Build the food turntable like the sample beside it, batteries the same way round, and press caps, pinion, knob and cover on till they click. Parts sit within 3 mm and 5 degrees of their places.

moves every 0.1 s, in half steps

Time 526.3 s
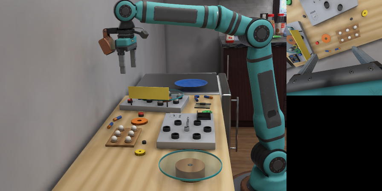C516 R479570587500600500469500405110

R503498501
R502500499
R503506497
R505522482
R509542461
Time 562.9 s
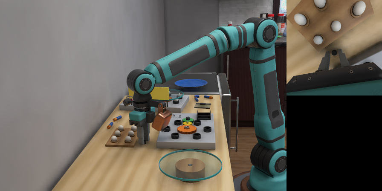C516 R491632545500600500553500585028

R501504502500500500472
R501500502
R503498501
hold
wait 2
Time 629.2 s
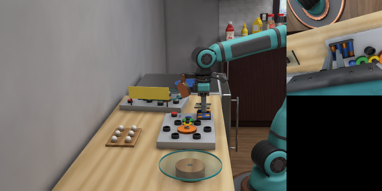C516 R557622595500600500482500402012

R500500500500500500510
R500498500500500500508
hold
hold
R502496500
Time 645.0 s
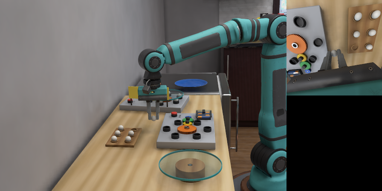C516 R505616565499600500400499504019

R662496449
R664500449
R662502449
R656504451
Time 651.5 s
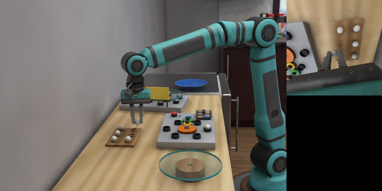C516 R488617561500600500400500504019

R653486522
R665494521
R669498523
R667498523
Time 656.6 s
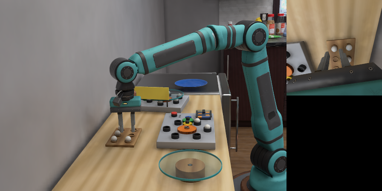C516 R476621546500600500400500504031

R502540500
R502536500
R502528500
R502516502
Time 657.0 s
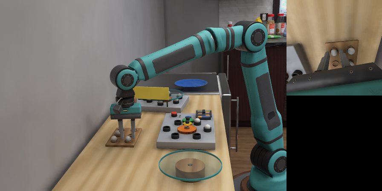C516 R476627546500600500400500504031

R502506502500500500469
R502500502
hold
hold
hold
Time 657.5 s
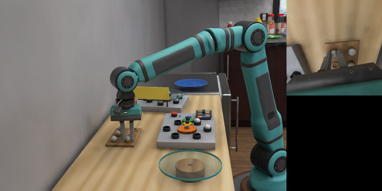C516 R476628546500600500400500504019

hold
R502490500
R504480500
R516464499
R532450497
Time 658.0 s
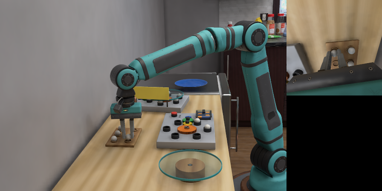C516 R477625546500600500400500504019

R560444491
R588446486
R617462481
R643474476
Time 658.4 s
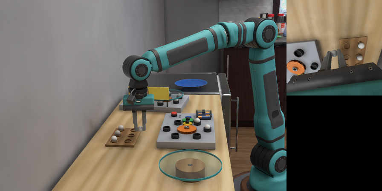C516 R491618543499600500400499504019

R659488473
R667494473
R667498473
R661502473
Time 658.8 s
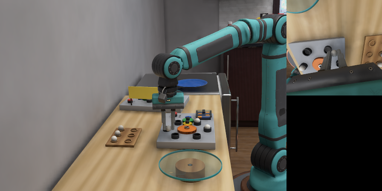C516 R518617538499600501400499504019

R643504476
R621504481
R587502486
R560502491
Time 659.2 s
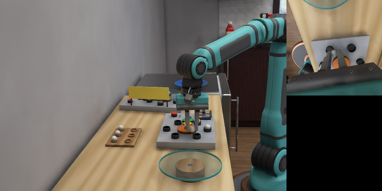C516 R536618535499600501400499504019

R534500495
hold
R506498500
hold
hold
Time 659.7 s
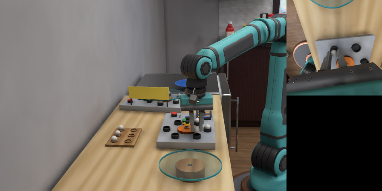C516 R540618535500600500400500504019

R502502502
R502508502
R502514502
R502516500
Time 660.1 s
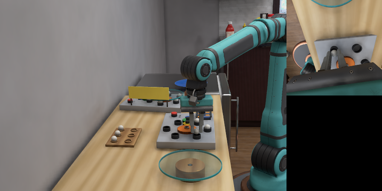C516 R540620535500600500400500504019

R502514500
R502508500
hold
R502500502500500500510
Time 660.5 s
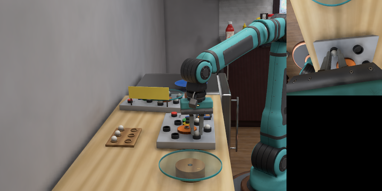C516 R540622535500600500400500504019

R502498502500500500509
hold
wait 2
R502490500
R500480500
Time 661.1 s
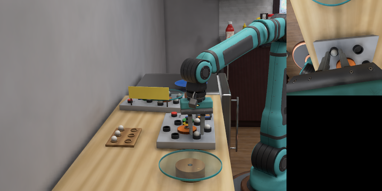C516 R540622535500600500400500504028

R490468502
R476460507
R448462512
R421470515
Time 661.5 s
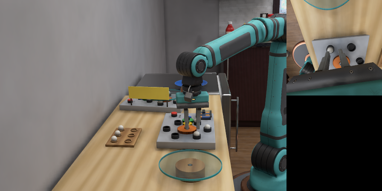C516 R536616535500600500400500504028

R387484521
R361494526
R345502528
R337508531500500500503
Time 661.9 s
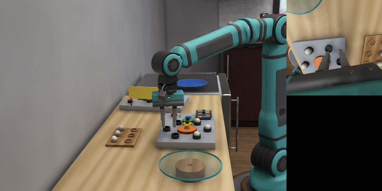C516 R512615539501600500400501504028

R335510531
R335512531
R337512531
R343512530
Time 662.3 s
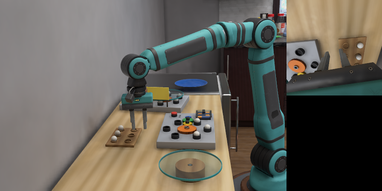C516 R485617544501600500400501504031

R361512528
R383510523
R417506515
R444502512
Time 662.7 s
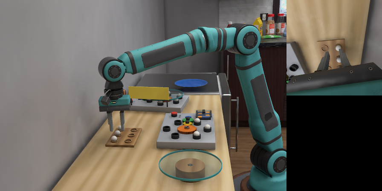C516 R467619548501600500400501504031

R472500507
hold
hold
hold
R502510500
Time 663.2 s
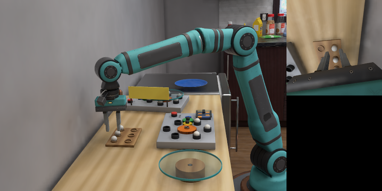C516 R463619548500600500400500504031

R502522500
R500534500
R500538502
R502534502
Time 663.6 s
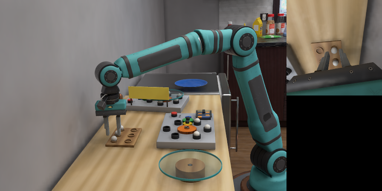C516 R463624548500600500400500504031

R502528502
R504516500
R502506500500500502469
hold
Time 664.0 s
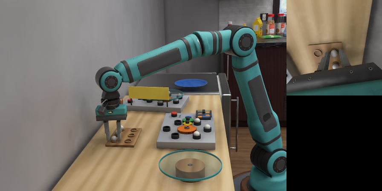C516 R463628548500600500400500504027

R502498502
hold
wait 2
R504484502
R508468504
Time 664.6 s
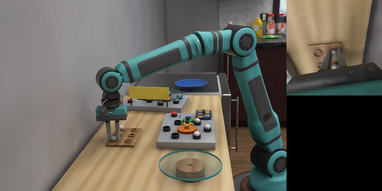C516 R463628548500600500400500504019

R520446507500496500500
R539434514498492500500
R569440525498488500500
R597456536500484500500
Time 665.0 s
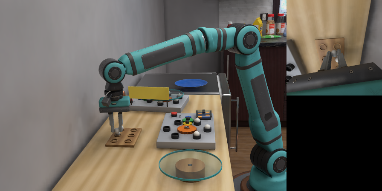C516 R468620550500600500400500501019

R626476545500478500500
R645488552500474500500
R656496557500472500500
R662498558500472500500
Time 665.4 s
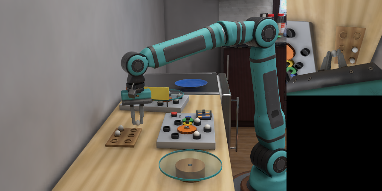C516 R486617557500600500401499489019

R660500559500472498500
R655500556500474498500
R636502551500476498500
R615504541502480500500
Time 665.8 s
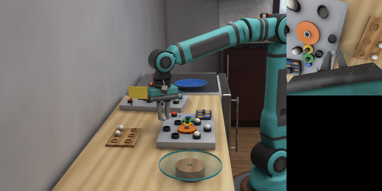C516 R515617567500600499404500472019

R583504530502486501500
R557502520500490500500
R530500510
hold
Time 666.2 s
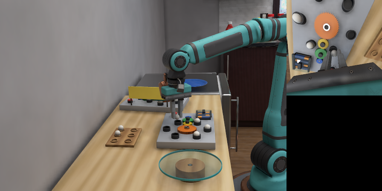C516 R526618571500600500406499466019

R506498502
hold
hold
R502502501
R502508501
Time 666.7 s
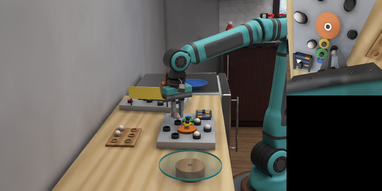C516 R526619571500600500406500465019

R502514501
R502516501
R502514501
R503510499
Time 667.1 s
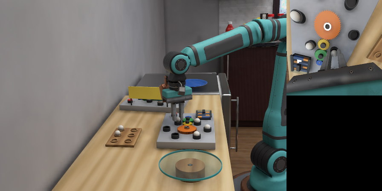C516 R526621571500600500406500465019

hold
R503500499500500500510
R502498501500500500509
hold
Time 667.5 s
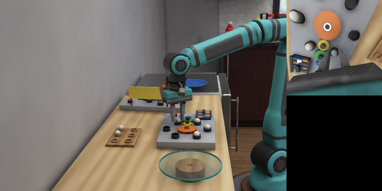C516 R526622571500600500406500465028

hold
R502496501
R502490501
R502482501
R497472501
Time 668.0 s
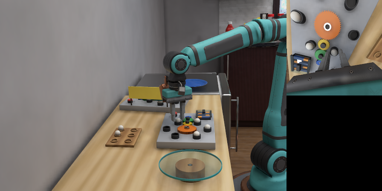C516 R526621571500600500406500465028

R489466502
R467470503
R441480504
R406490506
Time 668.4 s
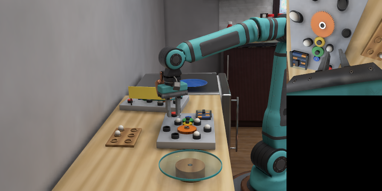C516 R522616572500600500406500465028

R378498508
R355504511
R342508512502500501503
R338510513
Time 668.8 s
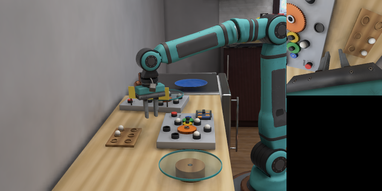C516 R496617573500600500406500465031

R342510512502500501505
R359510512
R383508510499500502500
R416504507
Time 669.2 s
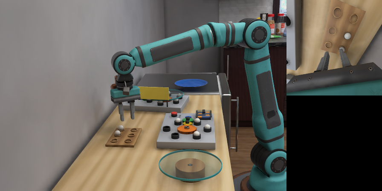C516 R473619575501600500406501465033

R445502505
R471500504
hold
hold
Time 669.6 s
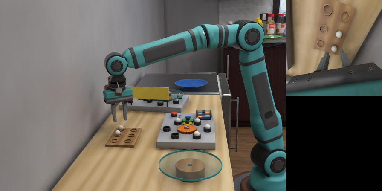C516 R468620575500600500406500465033

hold
R502508501
R502520501
R502534501
R502540501
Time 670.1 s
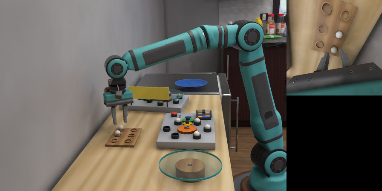C516 R467623575500600500406500465033

R504536501
R502528501
hold
R502506501500500500467
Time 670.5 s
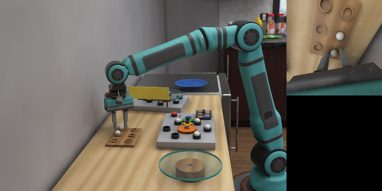C516 R467628575500600500406500465031

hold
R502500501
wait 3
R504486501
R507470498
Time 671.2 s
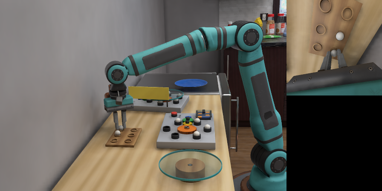C516 R467628575500600500406500465019

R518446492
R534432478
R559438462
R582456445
